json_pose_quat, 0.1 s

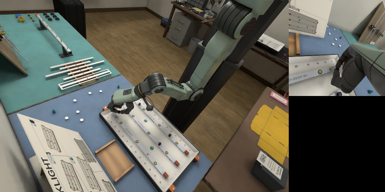R 452 -188 845, 3 -4 -100, 62 -78 5, 1, tips 22 40 129, 24 68 131, 8 52 84, -13 49 75. Base. Camera 815 106 1469, -63 -32 -70, -64 74 23
{"arm": {"position": [0.452, -0.188, 0.845], "rotation": [0.025, 0.943, 0.331, 0.008], "gripper": 0.001, "thumb": [0.022, 0.040, 0.129], "index": [0.024, 0.068, 0.131], "middle": [0.008, 0.052, 0.084], "ring": [-0.013, 0.049, 0.075]}, "base": [0.000, 0.000, 0.000]}

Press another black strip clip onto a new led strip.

{"arm": {"position": [0.458, -0.187, 0.838], "rotation": [0.024, 0.943, 0.331, 0.007], "gripper": 0.000, "thumb": [0.022, 0.043, 0.128], "index": [0.025, 0.065, 0.130]}}
